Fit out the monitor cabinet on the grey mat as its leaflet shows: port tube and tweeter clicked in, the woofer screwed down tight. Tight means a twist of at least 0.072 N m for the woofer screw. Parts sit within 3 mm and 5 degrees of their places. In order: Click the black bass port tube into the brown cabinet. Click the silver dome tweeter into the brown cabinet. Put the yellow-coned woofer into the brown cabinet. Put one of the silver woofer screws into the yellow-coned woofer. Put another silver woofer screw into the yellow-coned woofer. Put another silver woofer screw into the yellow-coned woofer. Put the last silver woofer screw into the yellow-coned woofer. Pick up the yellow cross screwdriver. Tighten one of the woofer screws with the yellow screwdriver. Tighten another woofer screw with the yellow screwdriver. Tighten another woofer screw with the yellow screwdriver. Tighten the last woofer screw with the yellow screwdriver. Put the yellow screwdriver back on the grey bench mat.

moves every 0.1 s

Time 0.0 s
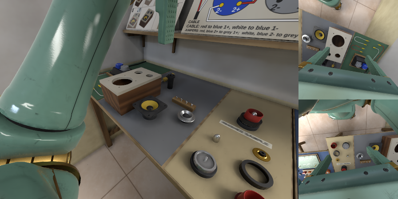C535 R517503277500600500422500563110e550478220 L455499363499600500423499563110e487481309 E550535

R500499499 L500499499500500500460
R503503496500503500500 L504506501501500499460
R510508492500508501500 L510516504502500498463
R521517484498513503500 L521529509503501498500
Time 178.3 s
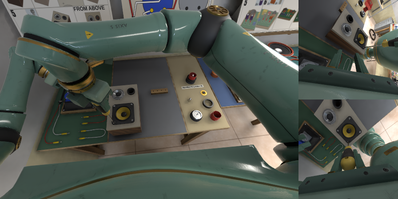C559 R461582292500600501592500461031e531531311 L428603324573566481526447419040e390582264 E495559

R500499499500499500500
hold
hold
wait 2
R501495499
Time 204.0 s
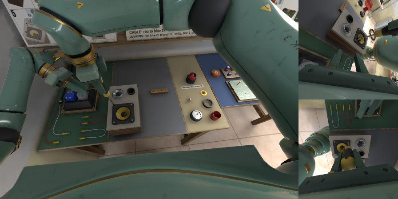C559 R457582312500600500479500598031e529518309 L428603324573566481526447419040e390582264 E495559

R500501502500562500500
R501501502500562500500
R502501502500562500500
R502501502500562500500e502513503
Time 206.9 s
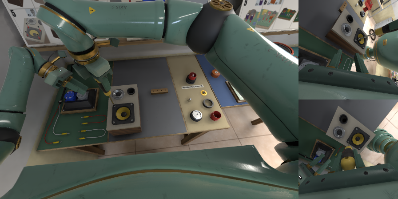C559 R459581313500600500586500448031e531528311 L428602324573566481526447419040e390582264 E495559

R498499500500439501500
R497499499500439501500
R498499499500439500500
R498499498501439500500
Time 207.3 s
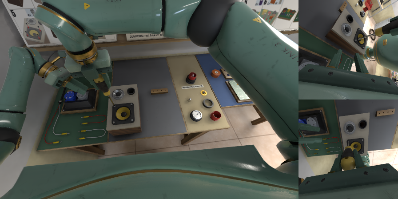C559 R457581313500600499594500534031e530523310 L428603324573566481526447419040e390582264 E495559

R498499497500439500500
R498499497500439500500e498495498
R499499498500439500500
R500499497500439501500
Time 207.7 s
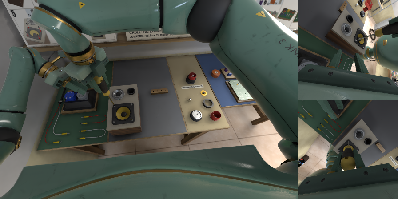C559 R457581312501600500532500595031e529520309 L428603324573566481526447419040e391582264 E495559

R500499497500439500500
R501499497500439500500
R502499497500439500500
R502500497500438500500
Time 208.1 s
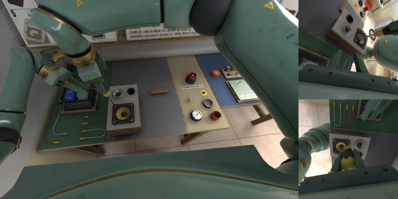C559 R457581311500600500456500590031e529517309 L428603324573566481526447419040e391582264 E495559

R503499498500439500500
R503500498500439499500e502498500
R503502499500447499500
R501503499500488500500
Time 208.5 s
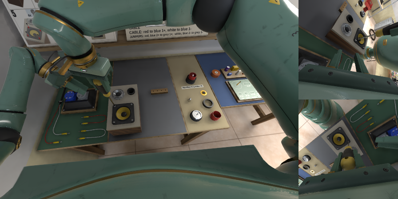C559 R458581311500600500403500523031e530515309 L428603324573566481526447419040e390582264 E495559

R499502500500533500500
R498502501500556499500
R498501501500561499500
R499501502500562500500
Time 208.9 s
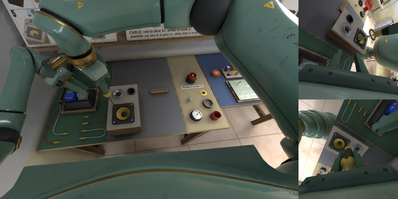C559 R457582311500600500430500571031e529517309 L428603324573566481526447419040e391582264 E495559

R499501502500562500500
R500501503500562500500
R500501502500562499500e501511502
R501501502500562500500
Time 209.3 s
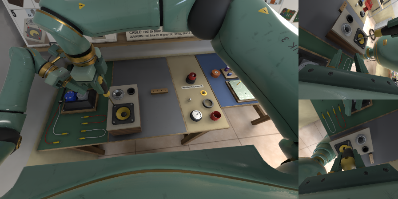C559 R457582312500600500500500600031e529520309 L428603324573566481526447419040e390582264 E495559

R502501502500562500500
R502501502500561500500
R502501502500561500500
R502501501500562500500
